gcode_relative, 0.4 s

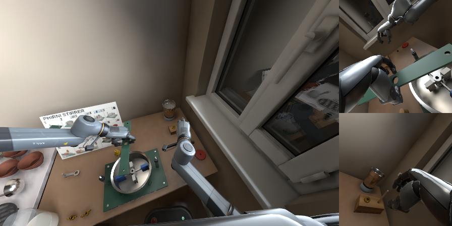R 530 -100 204, 56 -9 -82, 81 -15 57, 34, tips 17 21 124, 26 72 125, 6 72 125, -13 40 67. L 457 207 195, 1 -5 -100, -28 96 -5, 21, tips 17 -21 108, 26 -70 109, 6 -45 63, -14 -43 56. Base. Head -4 46. Camera 131 -6 754, 69 -5 -72, -7 -100 0

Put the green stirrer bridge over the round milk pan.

T1 G91 G1 X0.0 Y0.0 Z0.0 A0.0 B0.0 C0.0 S33.7
T2 G91 G1 X-25.5 Y-5.6 Z1.5 A0.1 B-0.3 C-16.9 S5.4
